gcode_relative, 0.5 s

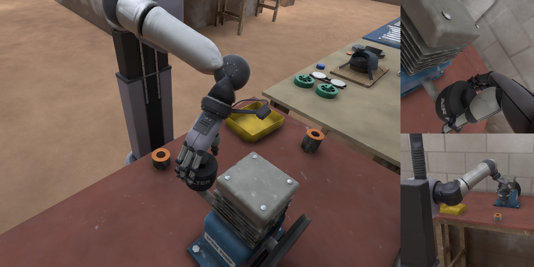R 617 -315 146, 0 0 -100, 16 -99 0, 81, tips 13 -10 103, 18 89 104, 3 89 105, -10 90 102. Camera 841 -561 532, -52 54 -66, 69 72 5

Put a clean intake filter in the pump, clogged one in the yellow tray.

G91 G1 X0.1 Y-0.4 Z0.1 A0.1 B0.1 C1.2 S68.4
M100 (thumb) 0.3 8.0 0.2
M100 (index) 0.0 -3.3 0.5
M100 (middle) 0.1 -8.0 0.0
M100 (ring) 0.1 -8.3 0.0
